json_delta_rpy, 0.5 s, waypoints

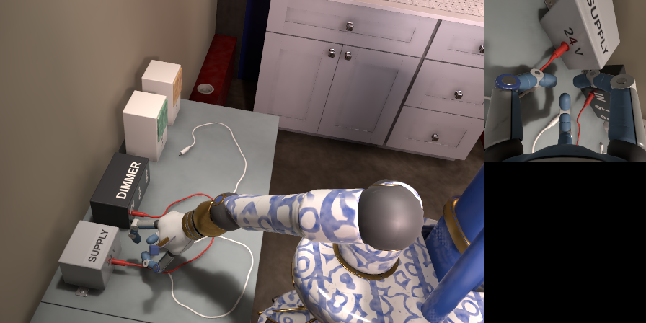R 582 43 56, 72 -10 -69, 22 -90 37, 27, tips 0 -22 133, 18 11 133, -19 10 132. Base. Camera 450 620 904, -7 -71 -70, -99 0 11

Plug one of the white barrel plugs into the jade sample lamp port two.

{"arm": {"position": {"x": -46.8, "y": -193.4, "z": 12.9}, "rotation": {"roll": 1.5, "pitch": 4.9, "yaw": 26.9}, "thumb": {"thumb_x": 0.0, "thumb_y": 0.0, "thumb_z": -0.5}, "index": {"index_x": -0.1, "index_y": 0.0, "index_z": 0.1}, "middle": {"middle_x": -0.5, "middle_y": 0.7, "middle_z": -0.2}}, "base": {"forward": 0.2, "left": 0.0, "turn_left": 0.0}}
